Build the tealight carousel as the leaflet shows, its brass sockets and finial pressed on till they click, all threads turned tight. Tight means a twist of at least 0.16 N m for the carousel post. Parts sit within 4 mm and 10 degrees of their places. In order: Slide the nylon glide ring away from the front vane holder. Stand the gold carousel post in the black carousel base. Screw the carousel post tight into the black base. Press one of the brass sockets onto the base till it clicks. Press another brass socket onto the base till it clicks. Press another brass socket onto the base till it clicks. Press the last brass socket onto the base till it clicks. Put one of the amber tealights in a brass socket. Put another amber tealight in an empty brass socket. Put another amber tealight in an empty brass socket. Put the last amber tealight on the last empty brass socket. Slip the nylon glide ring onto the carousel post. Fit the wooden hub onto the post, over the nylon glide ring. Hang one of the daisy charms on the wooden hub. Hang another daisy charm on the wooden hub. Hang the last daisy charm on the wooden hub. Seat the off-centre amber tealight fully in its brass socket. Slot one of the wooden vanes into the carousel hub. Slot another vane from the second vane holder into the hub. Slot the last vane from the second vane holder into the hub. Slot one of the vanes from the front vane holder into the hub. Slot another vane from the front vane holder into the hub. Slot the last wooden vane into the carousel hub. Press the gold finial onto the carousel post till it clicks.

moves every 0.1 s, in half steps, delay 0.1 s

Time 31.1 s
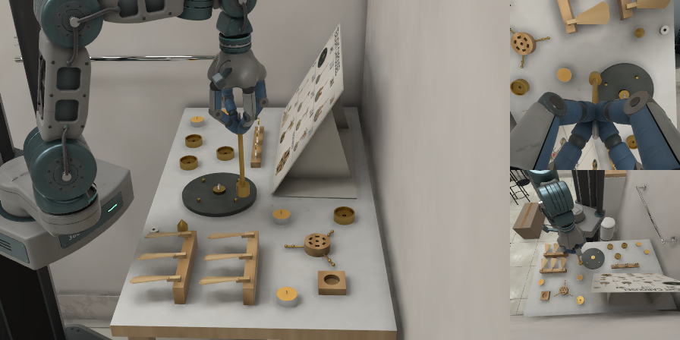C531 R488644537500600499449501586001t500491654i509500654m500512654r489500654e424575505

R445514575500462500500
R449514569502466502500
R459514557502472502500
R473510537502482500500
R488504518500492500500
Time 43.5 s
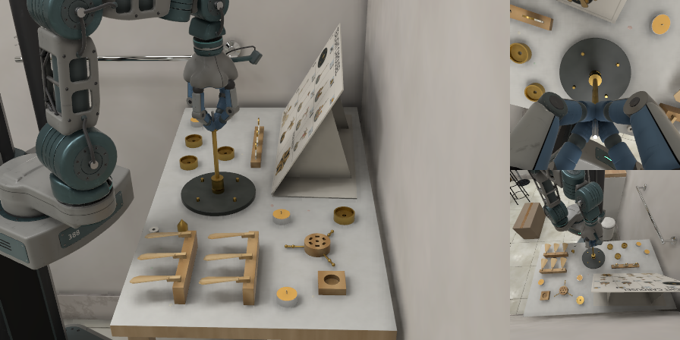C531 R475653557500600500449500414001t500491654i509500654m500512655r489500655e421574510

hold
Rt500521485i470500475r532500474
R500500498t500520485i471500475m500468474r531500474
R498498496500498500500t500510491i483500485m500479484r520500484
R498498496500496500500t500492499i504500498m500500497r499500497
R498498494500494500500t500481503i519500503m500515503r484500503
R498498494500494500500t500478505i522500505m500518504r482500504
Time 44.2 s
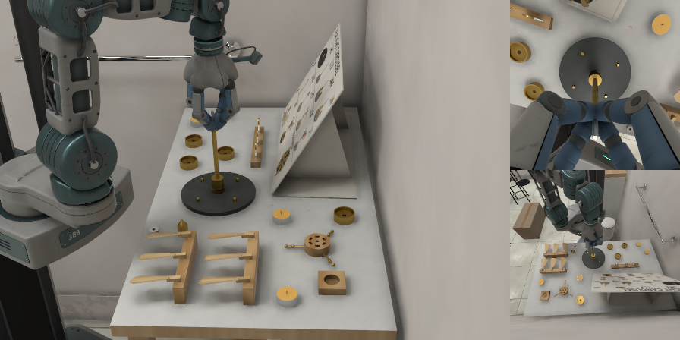C531 R474653557500600500450500413002t500490653i510500653m500512654r488500653e422574510

R498504496500488500500t500485504r482500505
R498510498500474500500t500495501i508500502m500507502r493500502
R498508498500442500500i501500501
R498504498500412500500t500502500i498500500r501500500
R500502500500396500500m500499500r501500500
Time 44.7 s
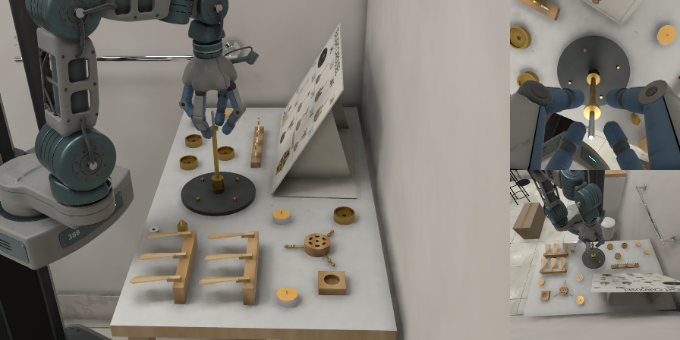C531 R474654556500600500472500404039t500470657i530500657m500528658r471500658e421574510

R500500500500394500500r501500500
R500498498500394500500i499500500r501500500
R500500498500394500500t500501500i498500500r501500500
R500500500500392500500
R500500502500392500500i499500500
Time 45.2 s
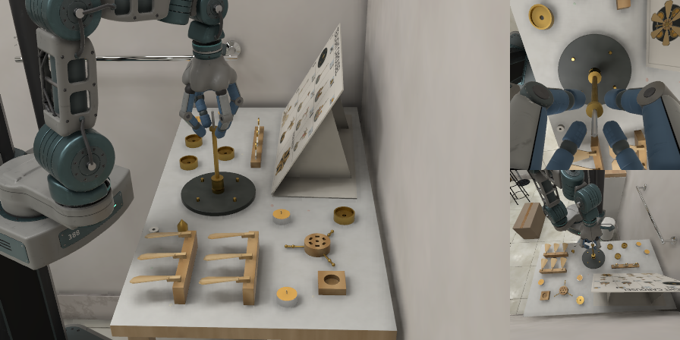C531 R474654556500600500562500422036t500472657i528500657m500527658r472500658e421574509

R500498500500394500500
R500500500500394500500
R500500500500394500500
R500500500500394500500
R500498500500394500500
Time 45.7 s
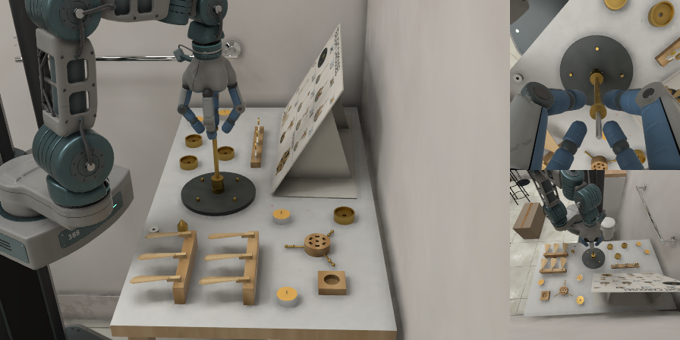C531 R474654556500600500600500507035t500473657i527500657m500527657r473500657e421574509

R500500500500394500500
R500500500500394500500
R500500500500392500500
R500500500498392500500
R500500500498394500500
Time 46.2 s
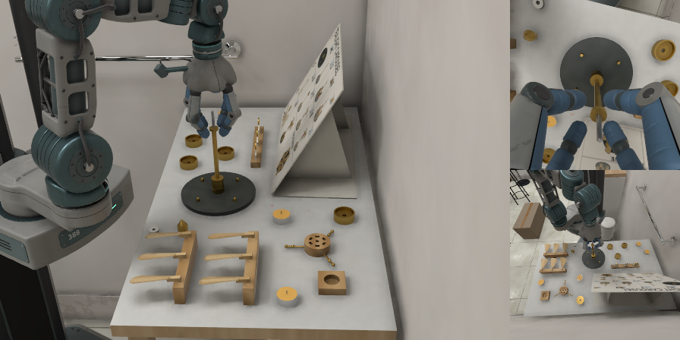C531 R474654556500600500550500587035t500473657i527500657m500527657r473500657e421574509

R500500500500394500500
R498500500500394500500
R498500500500394500500
R500500500500394500500
R500500500500392500500
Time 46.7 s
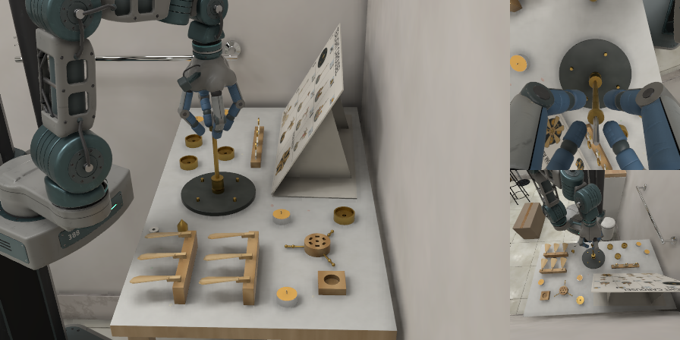C531 R474654556500600500457500590035t500473657i527500657m500527657r473500657e421574509

R500500500500392498500
R500500500500394498500
R500500498500394500500
R500500498500394500500
R500500500500404500500
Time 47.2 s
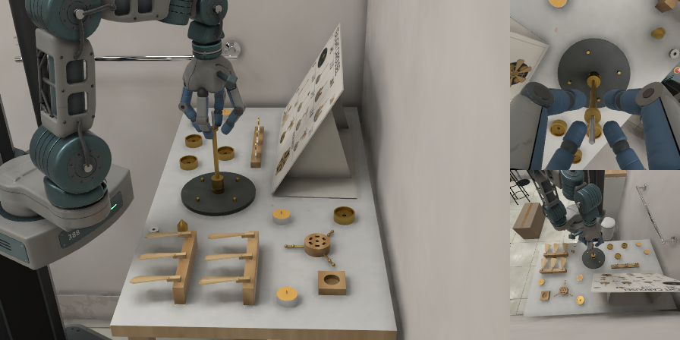C531 R474654556500600500401500515035t500473657i527500657m500527657r473500657e421574509

R500498500500440500500
hold
R500500500
hold
Rt500501500i499500500m500499500r501500500
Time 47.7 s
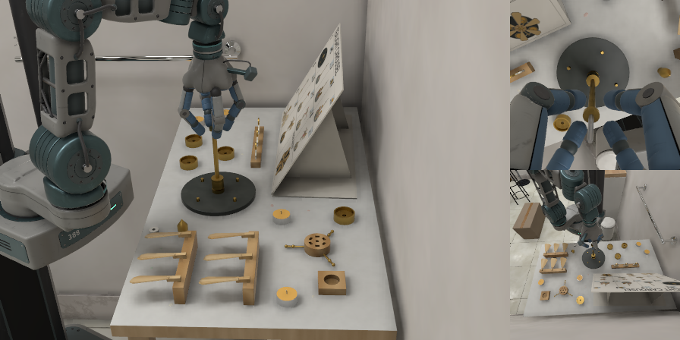C531 R474654556500600500405500469035t500473657i527500657m500527657r473500657e421574509

R500500502t500505500i495500500m500495500r505500500
R500500506500504498500
R500500508500506498500t500505500i495500500m500495500r505500500
R500500504500508500500t500505500i495500500m500495500r505500500
R500500502500510500500t500505500i495500500m500495500r505500500
R500500500500512500500t500505500i495500500m500495500r505500500
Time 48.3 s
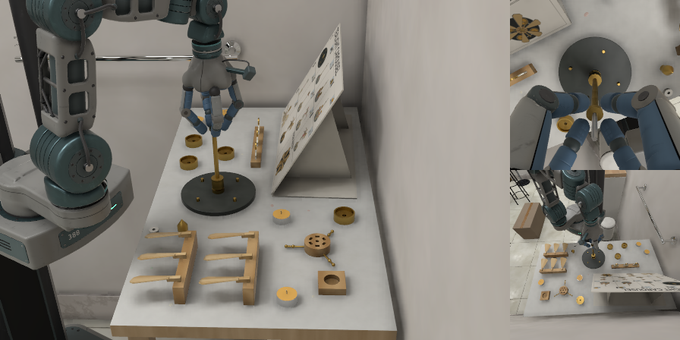C531 R474654557500600500404500473024t500479657i521500657m500522658r478500658e422574510

R500500500500536500500t500505500i495500500m500495500r505500500
R500500500500574500500t500500499i500500499m500495500r505500500
R500500500500598500500t500507496i490500495m500490495r510500495
R500500500500606500500t500517490i474500484m500474484r525500484
R500500500500608500500t500527483i461500472m500462471r537500471
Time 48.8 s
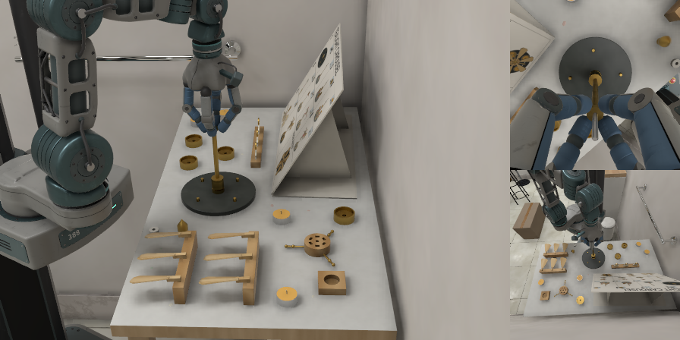C531 R474654557501600500402501521016t500482657i518500657m500517658r483500658e422574510

R500500500500608500500t500528482i460500470m500461469r539500469
R500500500500606500500t500527483
R500500500500606500500t500526483
R500502500500606502500i462500471r537500471
R500508500500608502500t500519487i469500475m500470475r530500476
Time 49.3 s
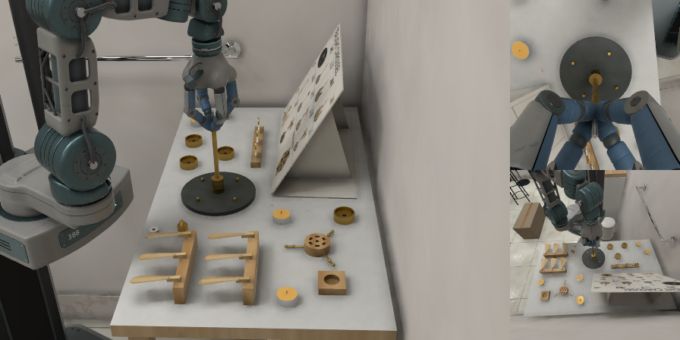C531 R474653557501600500462501593000t500490653i510500654m500509654r491500653e421574510

R498508500500608502500e504506496
R498508500500606500500
R498508500500606500500
R500508500500606502500
R500508500500606502500
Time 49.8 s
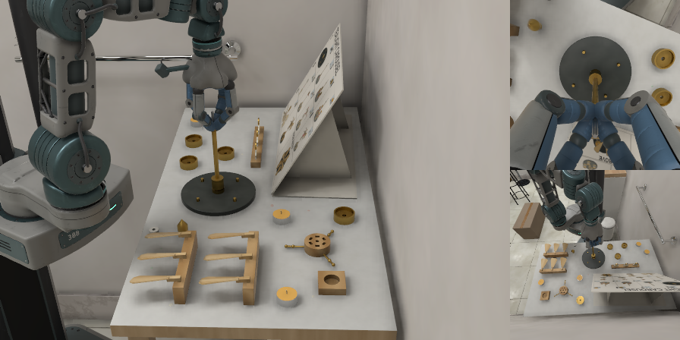C531 R474653557500600500555500583000t500490653i510500654m500509654r491500654e422575510

R498508500500608500500
R498508500500608500500
R498508500502606500500
R500508500502606500500
R500508500500608500500
